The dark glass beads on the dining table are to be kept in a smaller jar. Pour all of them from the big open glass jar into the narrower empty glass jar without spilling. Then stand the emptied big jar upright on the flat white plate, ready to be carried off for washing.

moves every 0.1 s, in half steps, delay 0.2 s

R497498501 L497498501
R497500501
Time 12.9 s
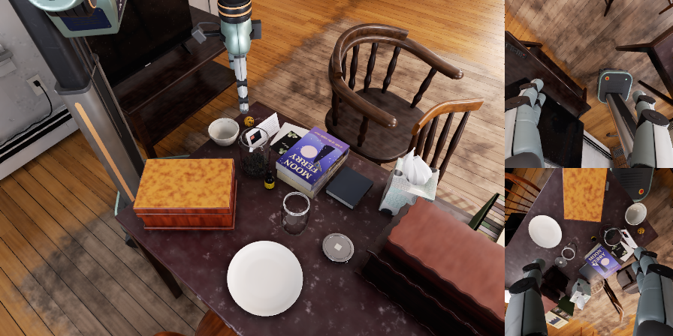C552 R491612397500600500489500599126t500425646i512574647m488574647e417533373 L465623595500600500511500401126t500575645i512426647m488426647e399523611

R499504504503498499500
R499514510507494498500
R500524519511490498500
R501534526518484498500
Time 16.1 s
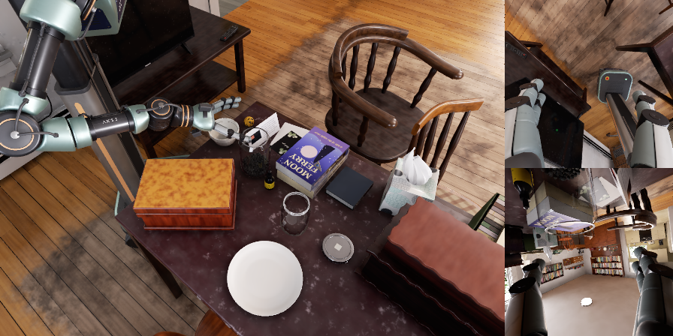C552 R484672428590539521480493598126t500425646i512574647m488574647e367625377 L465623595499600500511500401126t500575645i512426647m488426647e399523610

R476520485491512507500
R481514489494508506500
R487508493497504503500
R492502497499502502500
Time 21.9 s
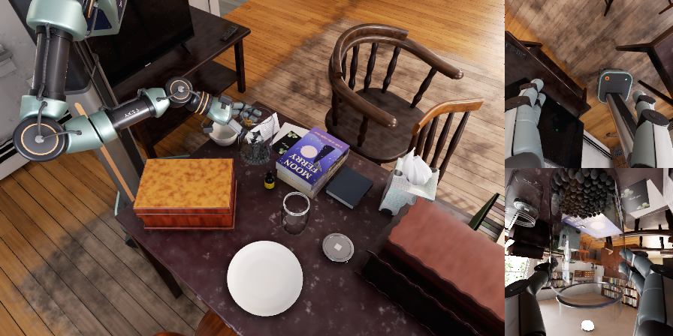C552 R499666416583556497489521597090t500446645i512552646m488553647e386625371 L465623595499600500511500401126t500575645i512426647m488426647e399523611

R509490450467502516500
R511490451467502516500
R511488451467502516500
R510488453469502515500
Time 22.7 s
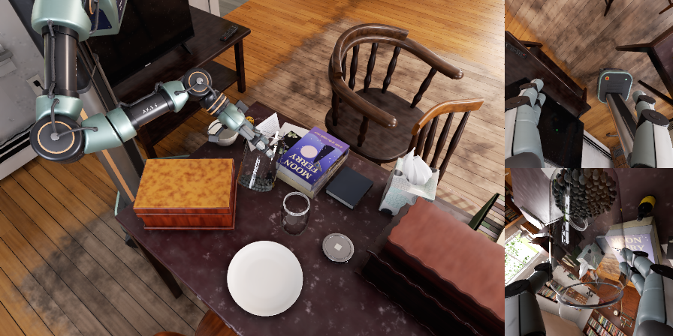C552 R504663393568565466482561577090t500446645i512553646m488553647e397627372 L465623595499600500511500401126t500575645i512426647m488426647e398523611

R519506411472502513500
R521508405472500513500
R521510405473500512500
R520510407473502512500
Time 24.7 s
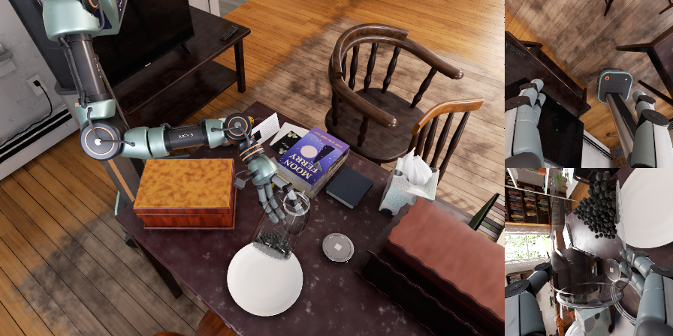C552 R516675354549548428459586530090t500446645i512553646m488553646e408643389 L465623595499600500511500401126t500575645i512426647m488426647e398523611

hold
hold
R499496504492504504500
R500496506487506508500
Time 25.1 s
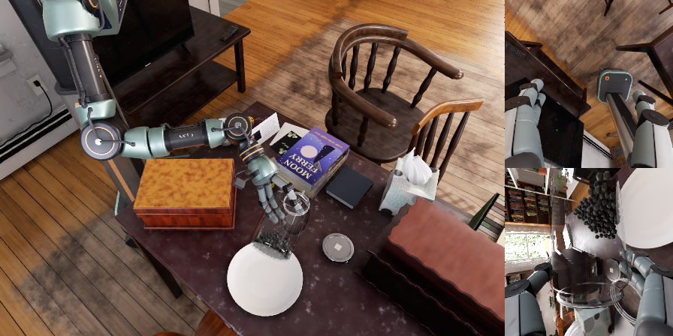C552 R516675354549548427459586530090t500446645i512553646m488553646e408643389 L465623595499600500511500401126t500575645i512426647m488426647e398523611

R502498511481504510500
R504498514480502510500
R502500513477500511500
R502496511477500511500
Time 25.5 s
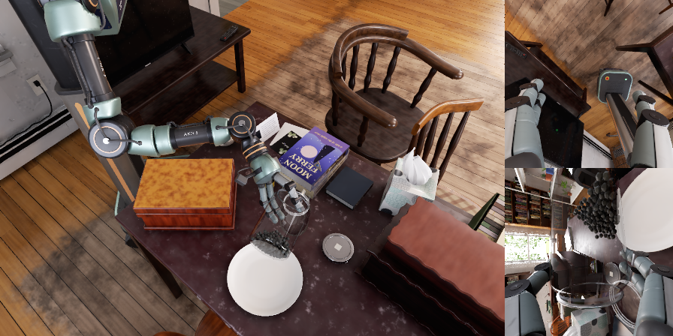C552 R517676356544543421454586521090t500446645i512553646m488553646e411648397 L465623595499600500511500401126t500575645i512426647m488426647e398523611

R502494511480500510500
R502494511479500512500
R502496511477500511500
R504494512480500510500
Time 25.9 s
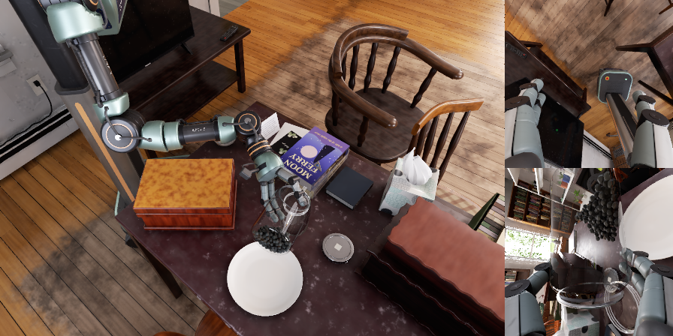C552 R518676358541534416448585510090t500446645i512553646m488553646e414651404 L465623595499600500511500401126t500575645i512426647m488426647e398523611

R502494511482500509500
R499494508487500506500t500533496i500472498m500471498
R500494506490500505500
R501494504490500505500
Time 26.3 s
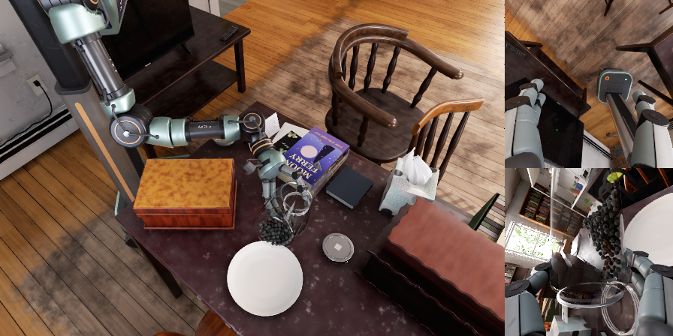C552 R518676360539526411442582498090t500446645i512553646m488553646e416653410 L465623595499600500511500401126t500575645i512426647m488426647e398524611

R500494506487500506500
R500494506487500506500
R500494506490500505500
R500494506490500505500
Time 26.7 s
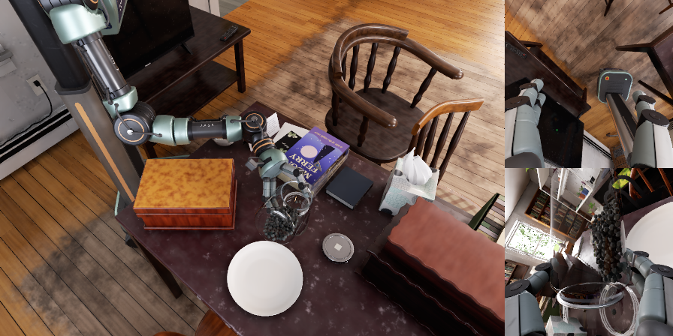C552 R519675361538520410439579492090t500446645i512553646m488554646e418653412 L465623595499600500511500401126t500575645i512426647m488426647e398524611

R501494504490500505500
R501494504490500505500
R501494504490500505500
R498494506492500506500
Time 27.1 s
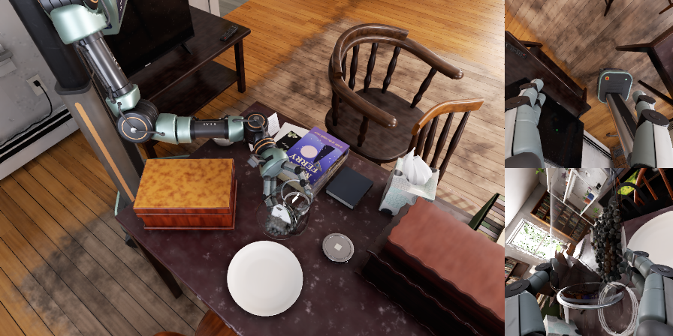C552 R520675362537515408436576487090t500446645i512553646m488554646e419654415 L465623595499600500511500401126t500575645i512426647m488426647e398524611

R498494506492500504500
R499494504492500504500
R501494504492500504500
R501496504492500504500
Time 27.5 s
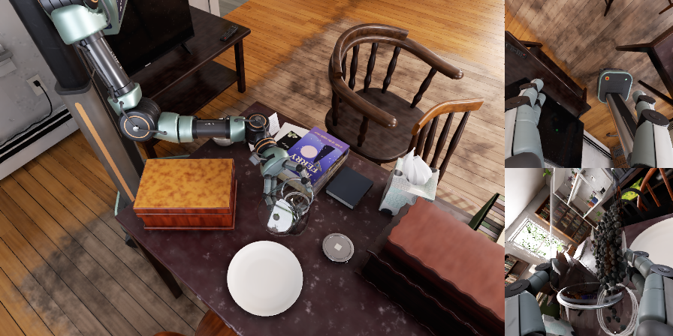C552 R520674363537511408434573482090t500446645i512553646m488554646e420654416 L465623595499600500511500401126t500575645i512426647m488426647e398524611

R499496504492500504500
R499494504492500504500
R499494504492500504500
R499494504492500504500
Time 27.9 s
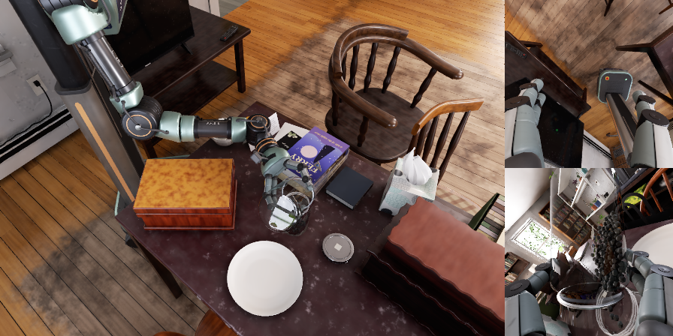C552 R520674364537507407432570478090t500446645i512553646m488554646e421654418 L465623595499600500511500401126t500575645i512426647m488426647e398524611

R501496504492500504500
R501496504490500503500
R499496504490500505500
R499494504492500504500
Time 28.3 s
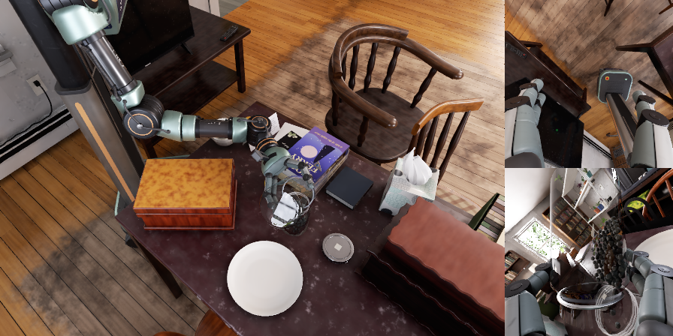C552 R521674364536503407430567475090t500446645i512553646m488554646e422654419 L465623595499600500511500401126t500575645i512426647m488426647e398524611

R499496504492500504500
R501496504492500504500
R501496504492500504500
R499494504492500504500
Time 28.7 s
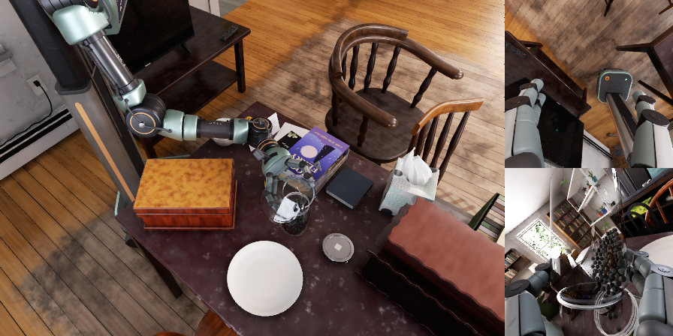C552 R521674365536499407428563471090t500446645i512553646m488554646e423654420 L465623595499600500511500401126t500575645i512426647m488426647e398524611

R499496504492500504500
R499496504492500504500
R499496504492500504500
R501496504492500504500
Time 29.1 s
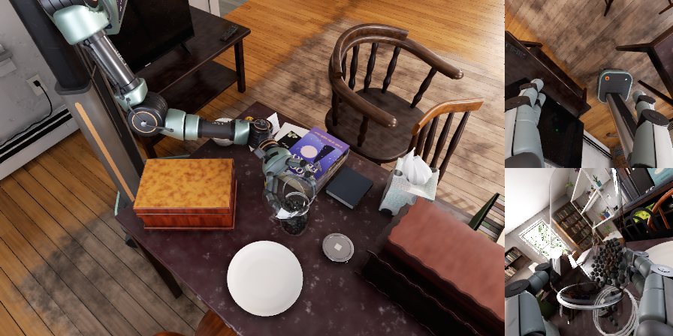C552 R522673366537494407426559467090t500446645i512553646m488554646e424654421 L465623595499600500511500401126t500575645i512426647m488426647e398524611

R501496504492500504500
R501496504492500504500
R501496504492500504500
R499496504492500504500
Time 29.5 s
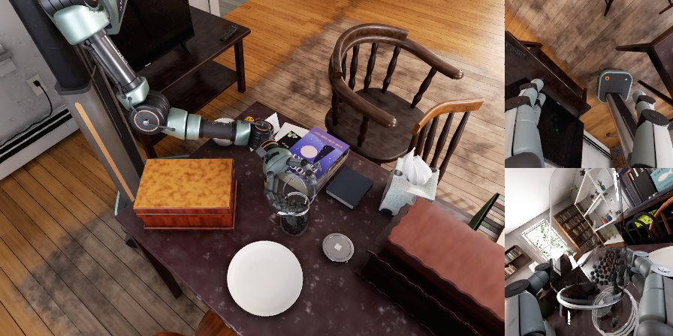C552 R522673367537491407425556464090t500446645i512553646m488554646e425654422 L465623595499600500511500401126t500575645i512426647m488426647e398524611

R499496504492500504500
R499496504492500506500
R499496504492500504500
R499496502494500504500
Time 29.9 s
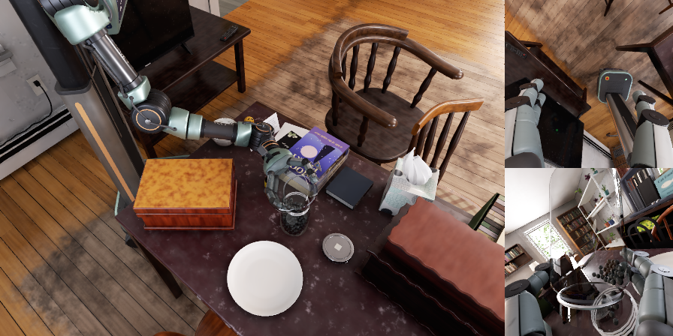C552 R523673368537486408423551461090t500446645i512553646m488554646e426653423 L465623595499600500511500401126t500575645i512426647m488426647e398524611

R499496502492500504500
R501496504492500504500
R501498504492500504500
R499498504492500504500
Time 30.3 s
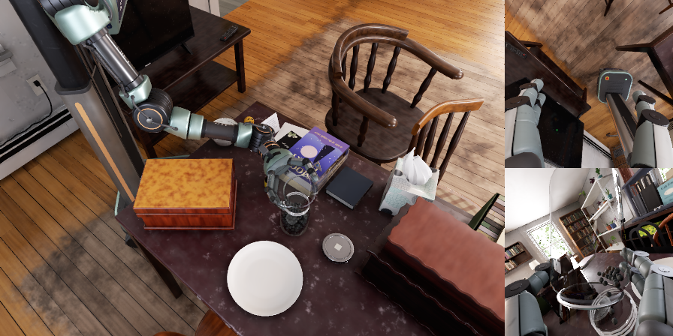C552 R523673369538483409422547459090t500446645i512553646m488554646e427653424 L465623595499600500511500401126t500575645i512426647m488426647e398524611

R499496504492500504500
R501496504492500504500
R501496504492500506500
R499498504492500506500
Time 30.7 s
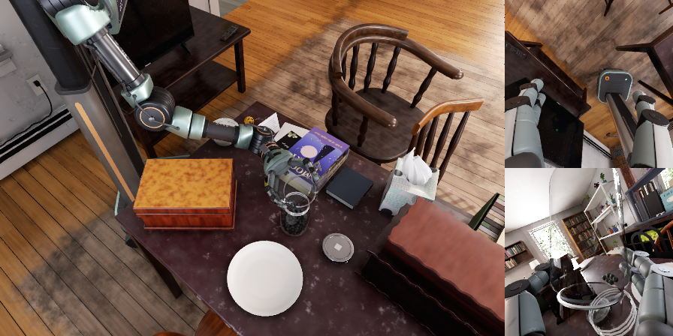C552 R524673370538479410421542456090t500446645i512553646m488553646e429653425 L465623595499600500511500401126t500575645i512426647m488426647e398524611

R501498504490500503500
R501498504492500504500
hold
hold
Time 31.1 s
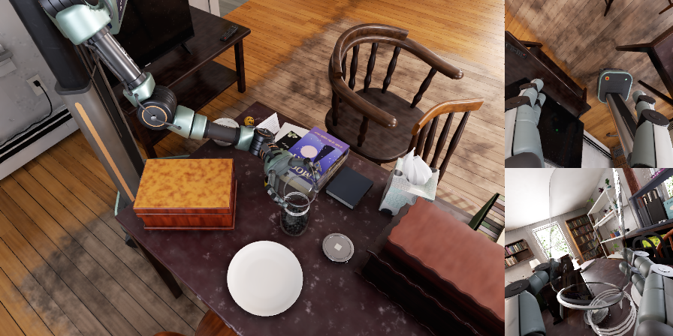C552 R524673371539474412419537454090t500446645i512553646m488553646e431652425 L465623595499600500511500401126t500575645i512426647m488426647e398524611

hold
hold
hold
R496496499
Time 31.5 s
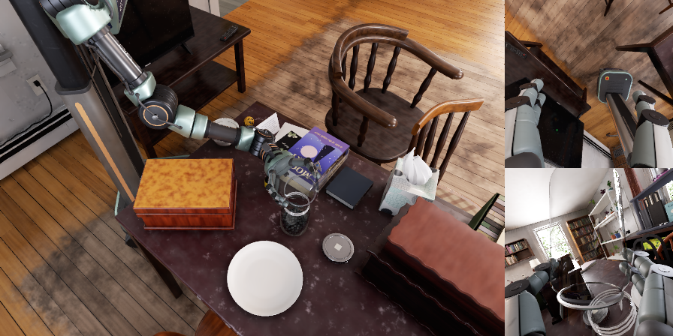C552 R524673371539474412419536454090t500446645i512553646m488553646e430652425 L465623595499600500511500401126t500575645i512426647m488426647e398524611

hold
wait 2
R497486501508500496500
R497476501516502491500
R498466499523504489500
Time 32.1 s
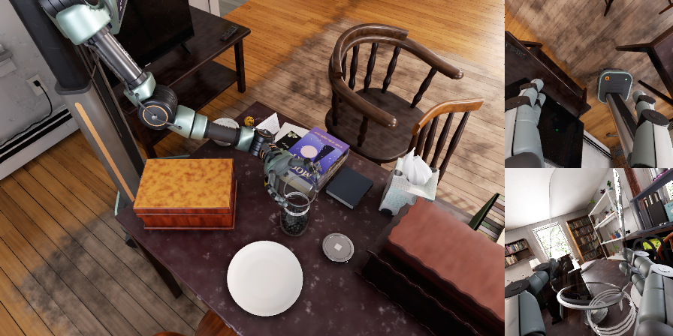C552 R524673371539475411419536454090t500446645i512553646m488553646e429652425 L465623595499600500511500401126t500575645i512426647m488426647e398524611

R498464499528504487500
R496468499529506483500
R497476497528508482500
R498484495528510482500
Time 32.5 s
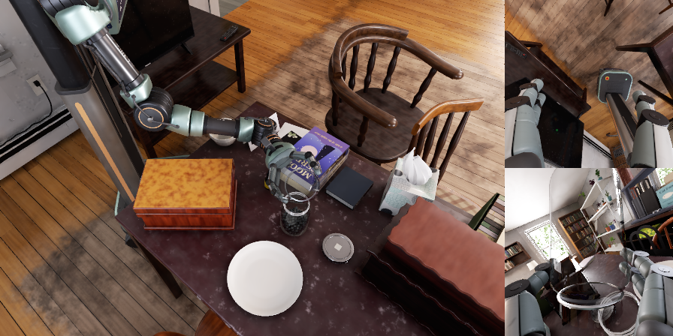C552 R524668371535488407422551464090t500446645i512553646m488553646e426653424 L465623595499600500511500401126t500575645i512426647m488426647e398524611

R496490494528512480500
R494492492528514480500
R494492492528516480500
R493494489526516481500
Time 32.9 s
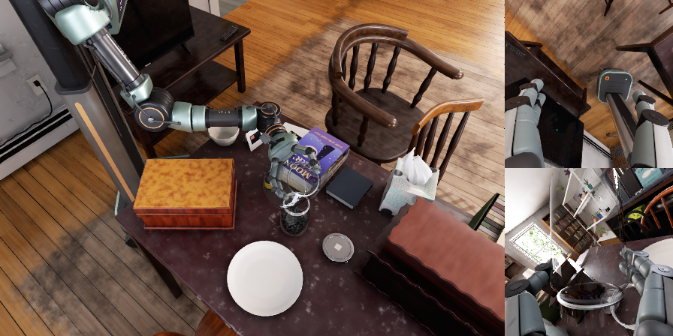C552 R523666369527505404429568483090t500446645i512553646m488554646e429652423 L465623595499600500511500401126t500575645i512426647m488426647e398524611

R490496486522518480500
R489496483523518478500
R490494481523520478500
R488494481523520478500
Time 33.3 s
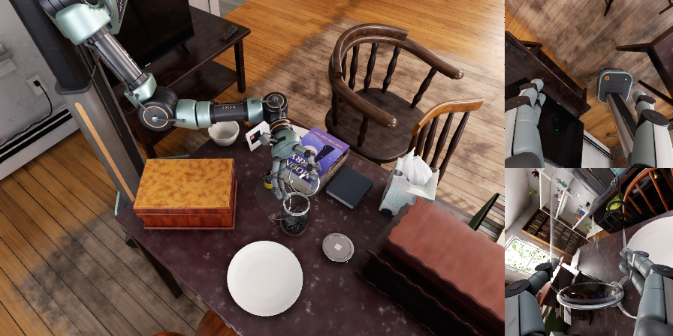C552 R522666367516520403439579506090t500446645i512553646m488554646e433650421 L465623595499600500511500401126t500575645i512426647m488426647e398524611

R488494481521520478500
R488496479519520477500
R486498478517520476500
R485498476515520476500
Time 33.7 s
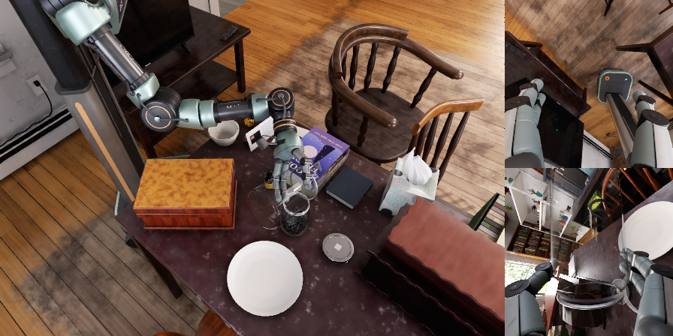C552 R520666363507534406456585528090t500446645i512553646m488554646e436647417 L465623595499600500511500401126t500575645i512426647m488426647e398524611

R485498478515522476500
R486498478515522476500
R485500476515522476500
R485502476513520475500
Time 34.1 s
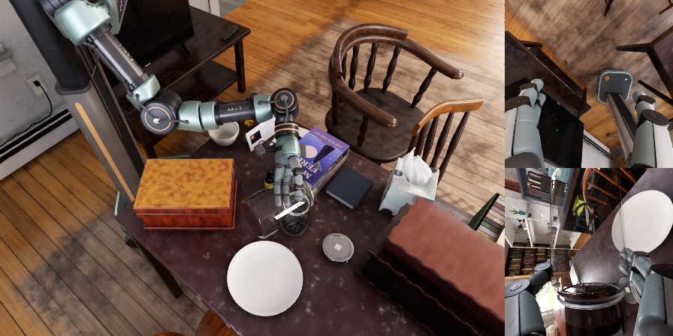C552 R517667357499546411482587546090t500446645i512553646m488554646e437644411 L465623595499600500511500401126t500575645i512426647m488426647e398524611

R485502476511520474500
R483502475509522474500
R483504475507522473500
R483506475508522471500
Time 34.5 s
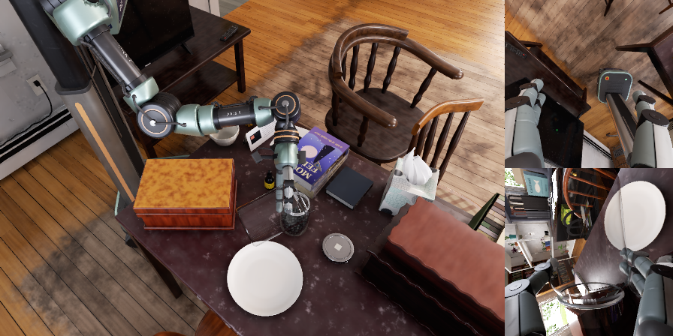C552 R514668352496554416504584554090t500446645i512553646m488554646e437642405 L465623595499600500511500401126t500575645i512426647m488426647e398524611

R483506475510520472500
R483506475508520471500
R483508477504520472500
R483510477502520471500
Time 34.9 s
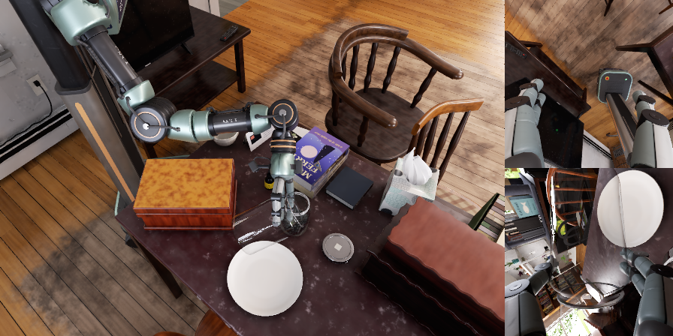C552 R511671346495561421531576557090t500446645i512553646m488554646e434640398 L465623595499600500511500401126t500575645i512426647m488426647e398524611

R485510478502520471500
R485510478502520469500
R485512478502520469500
R483512477501518468500
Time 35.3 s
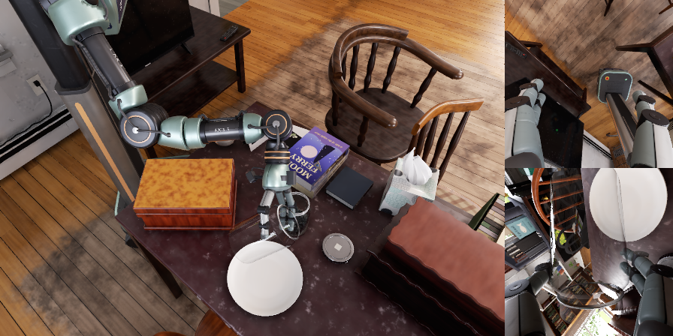C552 R508674341497563423555565552090t500446645i512553646m488554646e430639393 L465623595499600500511500401126t500575645i512426647m488426647e398524611

R483512481498516470500
R484512484496516469500
R487512483495516466500
R487512483495514466500
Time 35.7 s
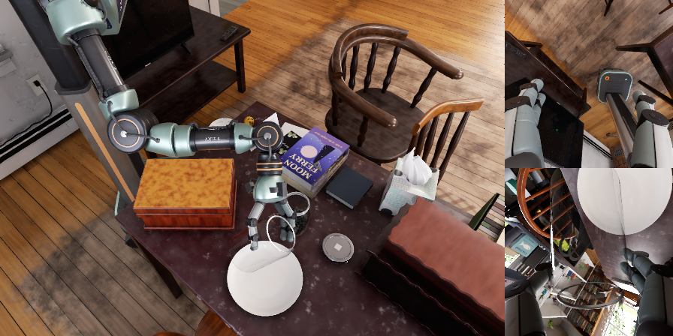C552 R505678336502563423576549543090t500446645i512553646m488554646e424638389 L465623595499600500511500401126t500575645i512426647m488426647e398524611

R486514485495514466500
R489510490493510466500
R490506492493508466500
R491504495493506466500
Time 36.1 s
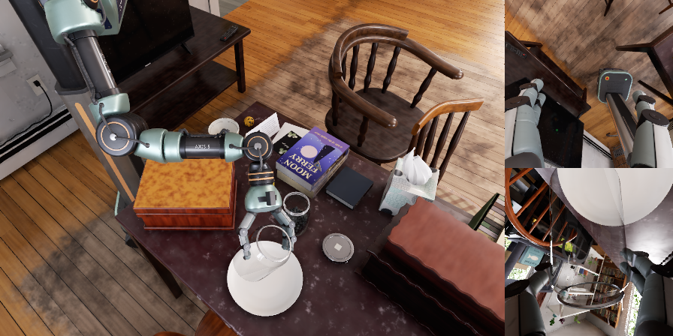C552 R503681332509559420590529532090t500446645i512553646m488553646e418639386 L465623595499600500511500401126t500575645i512426647m488426647e398524611

R491508495490506467500
R493520495493506472500
R494532498496504482500
R496536501497502490500
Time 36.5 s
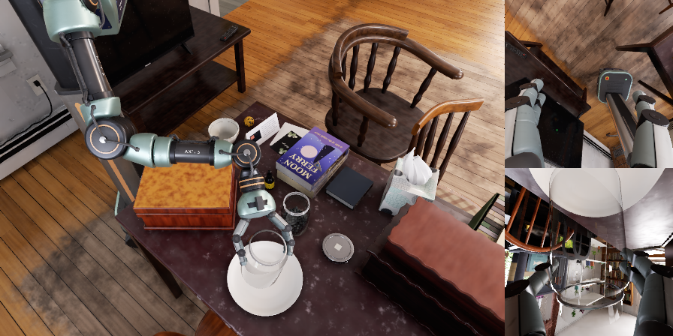C552 R502684331519550415596507526090t500446645i512553646m488553646e412641387 L465623595499600500511500401126t500575645i512426647m488426647e398523611

R497532501
R497522501
R497514503
hold
